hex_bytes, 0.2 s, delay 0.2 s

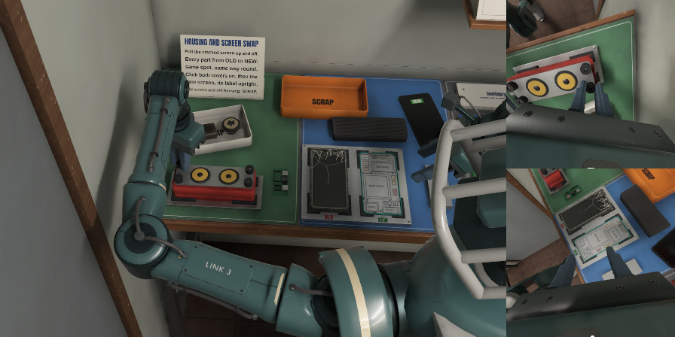R 325 874 724, -55 81 21, 36 1 93, 57. L -154 933 781, 0 100 1, -86 0 52, 16. Base. Camera 1010, 0 77 63, 100 0 0

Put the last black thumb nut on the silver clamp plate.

8008008008008008007B77FE802806800800800F09800800800
